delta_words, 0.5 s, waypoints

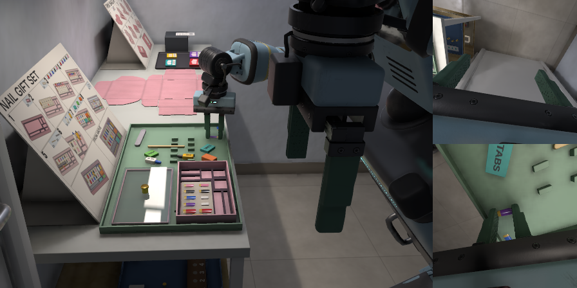R 2 518 1052, 0 100 0, -99 0 10, 24. L 91 203 326, 0 100 0, 5 0 -100, 110. Base. Camera 536, 1 46 89, 100 -2 0

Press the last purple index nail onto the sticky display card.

R left 2 up 29 near 29 cw 16 close 1 L right 0 B500500500
